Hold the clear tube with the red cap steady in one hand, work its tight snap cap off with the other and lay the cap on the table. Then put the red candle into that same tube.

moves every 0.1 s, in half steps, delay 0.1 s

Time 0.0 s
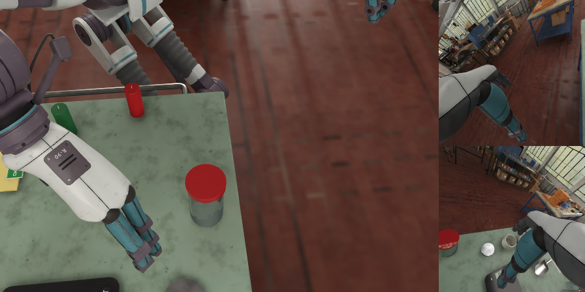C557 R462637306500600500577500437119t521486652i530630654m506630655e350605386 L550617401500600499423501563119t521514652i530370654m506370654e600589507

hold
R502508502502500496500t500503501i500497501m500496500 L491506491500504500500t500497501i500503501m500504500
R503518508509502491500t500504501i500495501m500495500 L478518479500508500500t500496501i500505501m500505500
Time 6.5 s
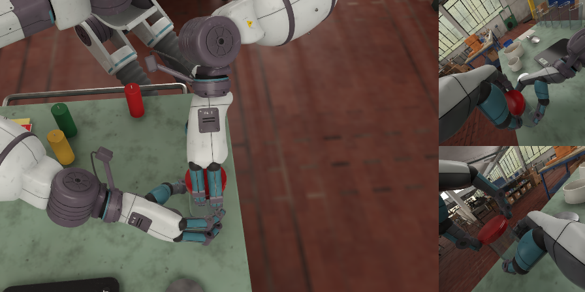C557 R492698344569547555562500422063t522516653i530600655m506600654e339648385 L492676344501600492490508599070t521489653i530398655m506398655e577618452

L500466500
L500468500
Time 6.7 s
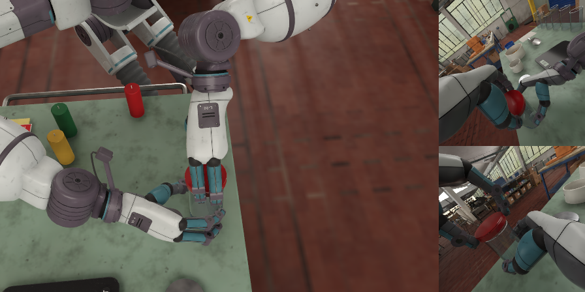C557 R492698344569547555562500422063t522516653i530600655m506600654e339648385 L492673344501599490490510599070t521489653i530398655m506398655e578616453

L500482500
hold
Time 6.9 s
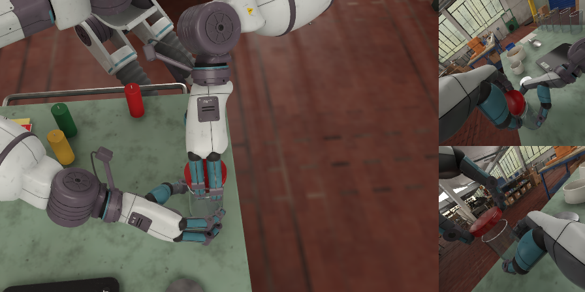C557 R492698344569547555562500422063t522516653i530600655m506600654e339648385 L492669344501599490490510599070t521489653i530398655m506398655e577615453

L500500500
hold
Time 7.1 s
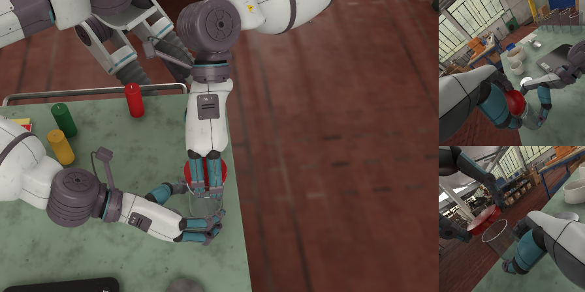C557 R492698344569547555562500422063t522516653i530600655m506600654e339648385 L492668344501599490490510599070t521489653i530398655m506398655e577615453

L500500502500502500500
L497500512502508500500
L491498523504514501500e511500509
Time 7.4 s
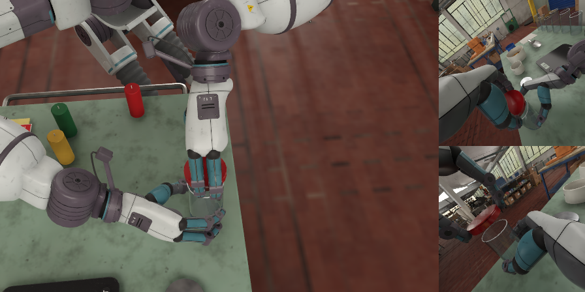C557 R492698344569547555562500422063t522516653i530600655m506600654e339648385 L492668344501599490491510599070t521489653i530398655m506398655e577615453

L485498536506524501500e518500516
L480498548508530501500
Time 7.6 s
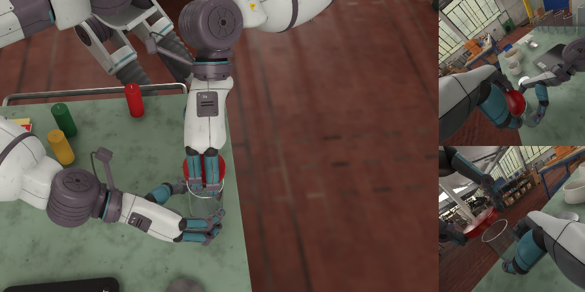C557 R492698344569547555562500422063t522516653i530600655m506600654e339648385 L491668347501600491496509600070t521489653i530398655m506398655e579615454

L477500554510534499500
L477502558510536499500
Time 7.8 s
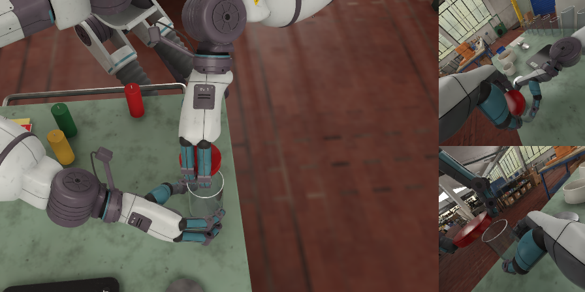C557 R492698344569547555562500422063t522517653i530600655m506600654e339648385 L489668352500600494507506600070t521489653i530398655m506398655e581616456

L473514567508536499500
L470526575506536501500e528522520
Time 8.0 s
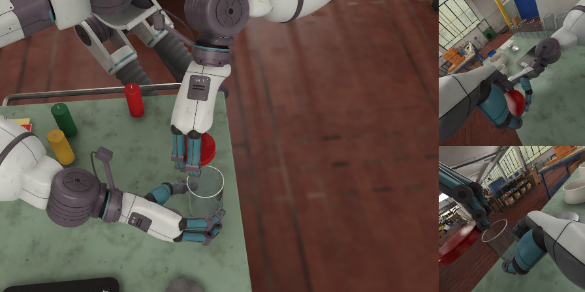C557 R492698344569547555562500422063t522516653i530600655m506600654e339648385 L486668358500600497521503598070t521489653i530398655m506398655e583617458

L468536581504538501500
L467546583502536500500t502478498i498515498m501508498
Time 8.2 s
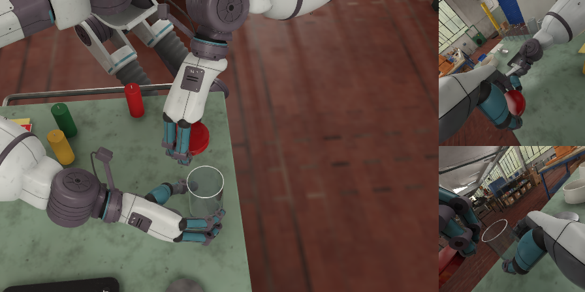C557 R492698344569547555562500422063t522516653i530600655m506600654e339648385 L483671367500600499534501594070t521489653i530398655m506398655e586620460

L473566571502530502500
L479584554502524502500e518558504
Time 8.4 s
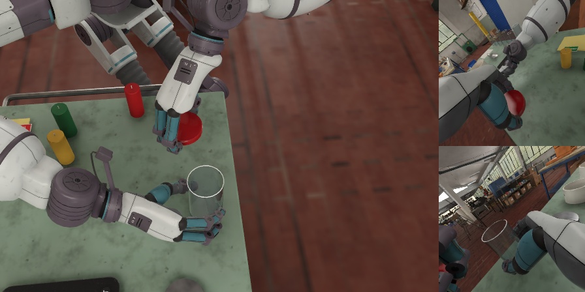C557 R492698344569547555562500422063t522516653i530600655m506600654e339648385 L479676375501600499546501589070t521489653i530398655m506398655e589624462

L488596531502514502500e508558497
L495596511e505552495
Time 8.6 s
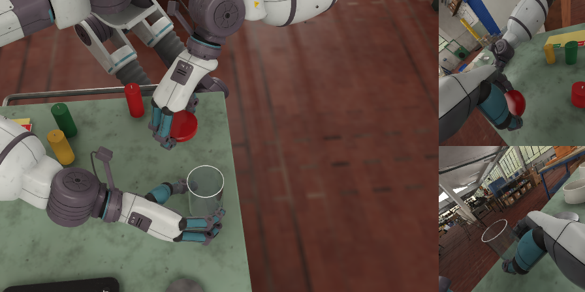C557 R492698344569547555562500422063t522516653i530600655m506600654e339648385 L477685382500600499555501584070t522489653i529398654m506398654e592630462

L498578502502502500500e503544494
L498556502
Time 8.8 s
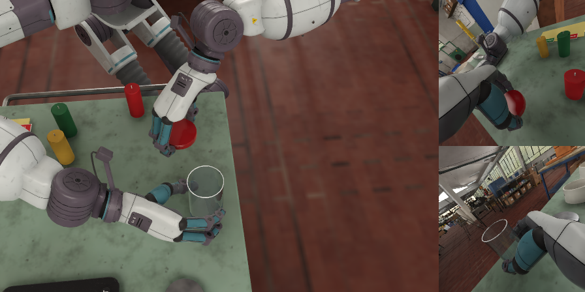C557 R492698344569547555562500422063t522516653i530600655m506600654e339648385 L476695383500600499556501583070t522489653i529398654m506398654e592636462

L500542502
L500532500
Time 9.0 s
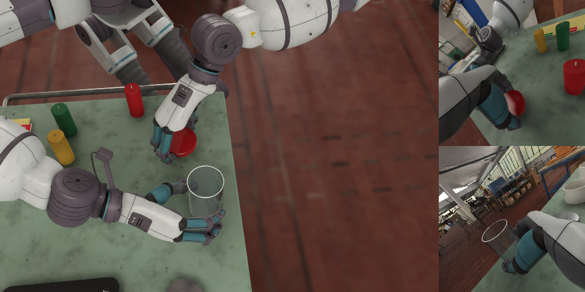C557 R492698344569547555562500422063t522516653i530600655m506600654e339648385 L476702383500600500557500582070t522489653i529398654m506398654e592640461

L500518500
hold
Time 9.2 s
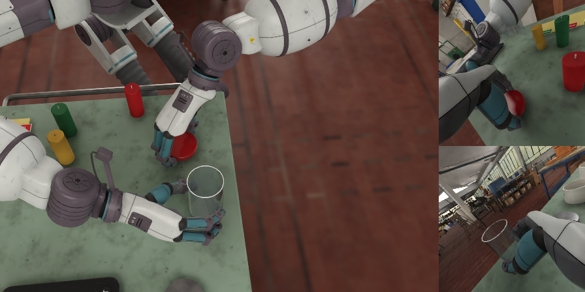C557 R492698344569547555562500422063t522516653i530600655m506600654e339648385 L476706383500600500557500582070t522489653i529398654m506398654e592642461

hold
hold
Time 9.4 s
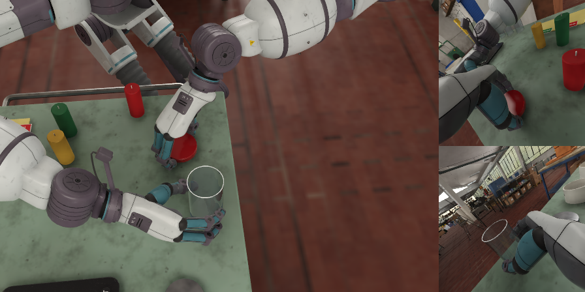C557 R492698344569547555562500422063t522516653i530600655m506600654e339648385 L476706383500600500557500582070t522489653i529398654m506398654e592643461

Lt500489500i500507500m500504500
Lt500499500i500501500m500501500
Lt500501500i500499500m500499500
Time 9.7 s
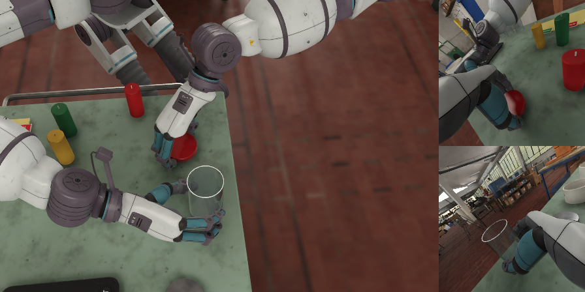C557 R492698344569547555562500422063t522516653i530600655m506600654e339648385 L476706383500600500557500582071t522490653i529398654m506398654e592643461

hold
Lt501500500i500499500m500499500
Lt500501500i500499500m500499500
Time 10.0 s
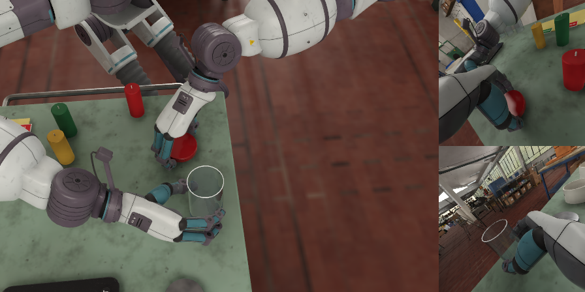C557 R492698344569547555562500422063t522516653i530600655m506600654e339648385 L476706383500600500557500582074t522492653i529397655m506397654e592643461

Lt500504500i500495500m500494500
Lt499508500i500490500m500491500
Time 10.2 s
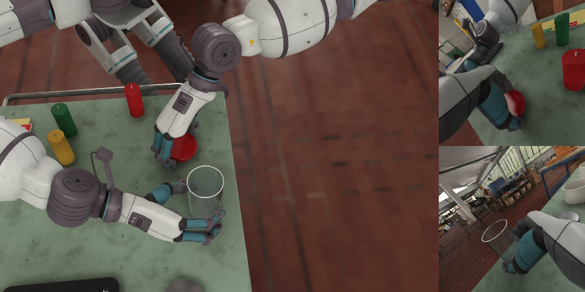C557 R492698344569547555562500422063t522516653i530600655m506600654e339648385 L476706383500600500557500582075t523492653i529396655m506396654e592643461

Lt499505500i500493500
Lt499501500
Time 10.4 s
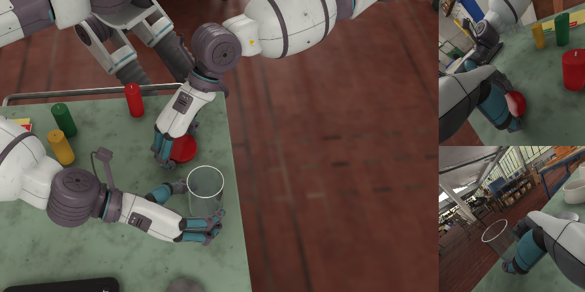C557 R492698344569547555562500422063t522516653i530600655m506600654e339648385 L476706383500600500557500582084t522496653i529391655m506391654e592643461

hold
hold
L500478500
